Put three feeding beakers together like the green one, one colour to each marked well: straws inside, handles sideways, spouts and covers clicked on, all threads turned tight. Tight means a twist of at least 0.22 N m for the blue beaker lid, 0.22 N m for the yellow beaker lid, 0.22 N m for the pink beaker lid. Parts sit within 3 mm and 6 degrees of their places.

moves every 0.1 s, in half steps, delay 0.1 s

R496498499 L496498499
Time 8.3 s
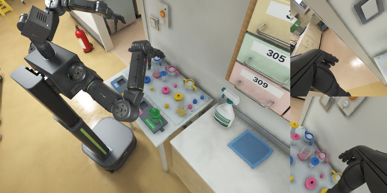C554 R484676430500600500557500582081t513490603i518589604m503590605r489590602l476588586e452665345 L425678529500600500443500418080t513510603i518411604m503410605r489410602l476412586e336624521

B500498499
B499493497
B497486495
B495478492
B494470489
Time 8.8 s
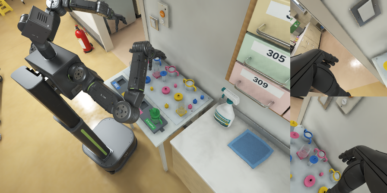C554 R486676426500600500558500581081t513490603i518589604m503590605r489590602l476588586e453665342 L428678526500600499442500418080t513510603i518411604m503410605r489410602l476412586e339624519

B493464486
B492458484
L500500498 B490453482
B489448480
B488444478
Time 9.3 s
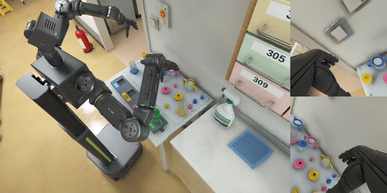C554 R502676402500600500563500578081t513490603i518589604m503590605r489590602l476588586e463665322 L450678505500600500438500422080t513510603i518411604m503410605r489410602l476412586e358624504

B488441477
B487439476
B487438476
B487437475
B487437475
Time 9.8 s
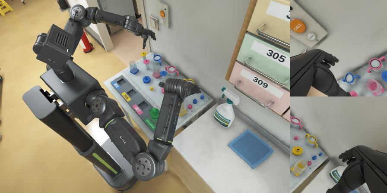C554 R523677363500600501569500572081t513490603i518589604m503590605r489590602l476588586e477665288 L479678471500600500431500427080t513510603i518411604m503410605r489410602l476412586e387624479

B487438476
B487440477
B488443478
B489447480
B490452482
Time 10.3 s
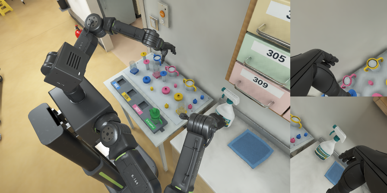C554 R540677324500600501575500566081t513490603i518589604m503590605r489590602l476588586e488665253 L506678434500600500425500434080t513510603i518411604m503410605r489410602l476412586e415624450

B491457483
B492463485
B494469488
B495476491
B497483494
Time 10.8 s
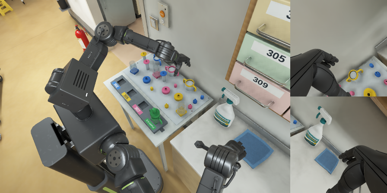C554 R548677298500600501579500562081t513490603i518589604m503590605r489590602l476588586e493665228 L521678410500600500422500438080t513510603i518411604m503410605r489410602l476412586e432624430

B498491496
hold
hold
hold
hold
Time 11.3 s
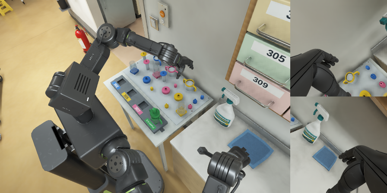C554 R549676294500600500579500561081t513490603i518589604m503590605r489590602l476588586e494665223 L523678407500600500421500439080t513510603i518411604m503410605r489410602l476412586e435624425

hold
hold
hold
hold
hold
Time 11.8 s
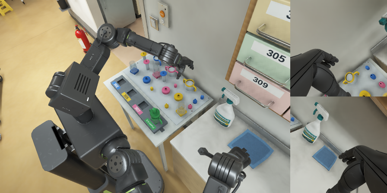C554 R550677294500600501579500561081t513490603i518589604m503590605r489590602l476588586e494665223 L523678406500600500421500439080t513510603i518411604m503410605r489410602l476412586e435624425

Lr500501500
Li501500500r500515501l500505502
Li502500500m501500500r500540492l503528506
Lm502500500r502553468l506550491
Lr502539454l506548467
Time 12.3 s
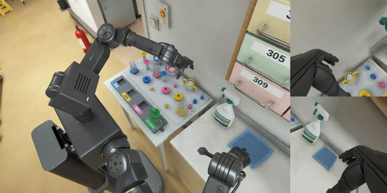C554 R550677294500600500579500561081t513490603i518589604m503590605r489590602l476588586e494665223 L523678406500600500421500439080t513510603i519411604m504410605r489438600l478429591e435624425

Ll502527460
Ll501506474
Ll501499492
Lr500500498l501500498
L497508495500504500500
L498530489499516504500l500500498e508530512
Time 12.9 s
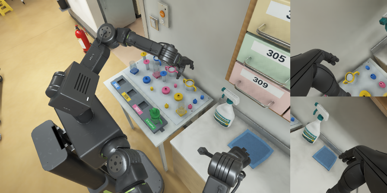C554 R550676294500600500579500561081t513490603i518589604m503590605r489590602l476588586e494665223 L523678406500600500421500439080t513511603i520411604m505410605r491466557l482468552e435624425

L498562477497532508500e512562526
L496596465496550510500e514600539
L492620454495564507500e510632546
L486632451496572501500e500652547
L480628450496570497500e489662541
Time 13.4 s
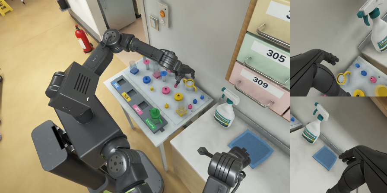C554 R550677294500600500579500561081t513490603i518589604m503590605r489590602l476588586e494665223 L523691401495600499409495459080t513511603i520411604m505410605r491466556l482468551e437637430

L475614457499564492500e476658532
L475592467500552490500e474640520
L479568478500538490500e474606512
L486542489
L491520494501510496500
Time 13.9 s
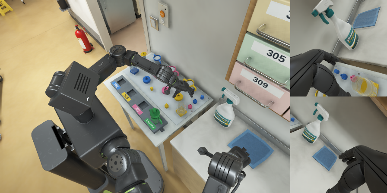C554 R549676294500600500579500561081t513490603i518589604m503590605r489590602l476588586e494664223 L519713393498600500400498500080t513511603i520411604m505410605r491466556l482468551e434667436

hold
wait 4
L496498501
hold
L494498501
hold
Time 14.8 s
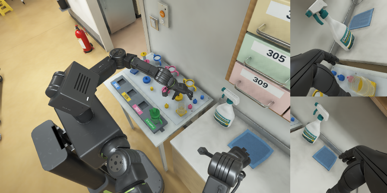C554 R550676294500600500579500561081t513490603i518589604m503590605r489590602l476588586e494664223 L518716393500600500400500505080t513511603i520411604m505410605r491466556l482468551e432670437

L496498501
hold
hold
L498506500t500495501i500506501m500505500
L498516500498500500500
L498536500m500505500
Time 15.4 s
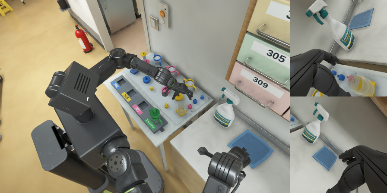C554 R550676294500600500579500561081t513490603i518589604m503590605r489590602l476588586e494664223 L518716393500600500400500505080t513508604i520414605m505413605r491466556l482468551e432670437

L498550500t500494501i500503500m500502500
L498550500t500499500i501500500m500502500
L496538499i500499500m500501500
L496522501i500499500
hold
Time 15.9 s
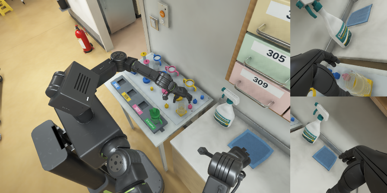C554 R550676294500600500579500561081t513490603i518589604m503590605r489590602l476588586e494664223 L518725393500600500400500505075t513504604i520417605m505417605r491466556l482468551e432675436

hold
hold
hold
L498516500t500494500i500505500m500505500
L498532500
L498542500i500505500m500505500
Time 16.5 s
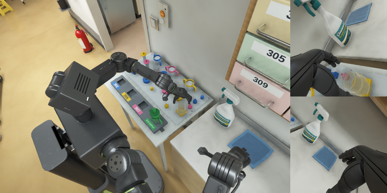C554 R550676294500600500579500561081t513490603i518589604m503590605r489590602l476588586e494664223 L518727393500600500400500505069t513502604i520420605m505419605r491466556l482468551e432676436

L498540500t500495500i500505500m500505500
L498526500t500494500i500505500m500505500
L498514500i500505500m500505500
Lt500495500i500505500m500505500
Lt500495500i500505500m500505500
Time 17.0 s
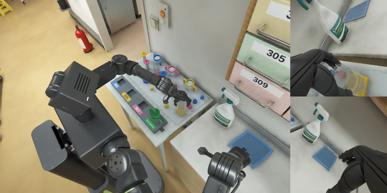C554 R550676294500600500579500561081t513490603i518589604m503590605r489590602l476588586e494664223 L518733393500600499400500505054t513494604i520427605m505427605r491466556l482468551e432680435

Lt500495500i500505500m500505500
Lt500495500i500505500m500505500
Lt499500500i500505500m500505500
Lt500501500i500499500m500505500
Lt500496500i500501500m500501500
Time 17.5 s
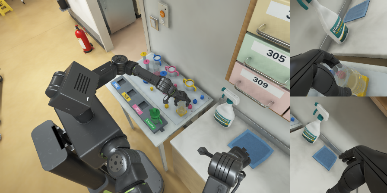C554 R550676294500600500579500561081t513490603i518589604m503590605r489590602l476588586e494664223 L518733393500600500400500505045t513491604i520433605m505434605r491466556l482468551e432680435

Lt501486499i500505500m500503499r500500498l501499498
Lt502477497i499510499m500507498l501500498
Lt502476495i499512498m500510497r500500497l501500498
L496492499t502477495i499514498m500512497l501500498
L496476501m500513497r500500498l501500498
L480452509t501477495r500500498l500500498
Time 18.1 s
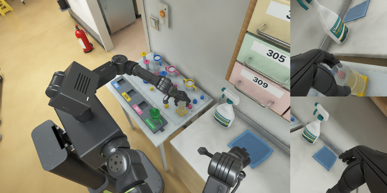C554 R550676294500600500579500561081t513490603i518589604m503590605r489590602l476588586e494664223 L518733392500600500400500505041t513488605i521433606m505434605r491466552l483467548e432680435

L451428524m500512497r500500498l500500498e462458534
L416428542e427454550
L384448559500498500500t502476495m500511497r500500498l500500498e391462559
L362472570e363474556
L351488574500498500500e344484547
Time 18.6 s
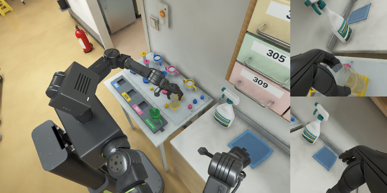C554 R550676294500600501579500561081t513490603i518589604m503590605r489590602l476588586e494664223 L505722399501600500400501504041t513488605i521434606m505435605r492467550l482467545e422673442

L349496576r500499498l500499499e334480535
L349500576500498502500
L347500575
L347502575500498502500
L347500575500498502500i498513498r500499499l500499499
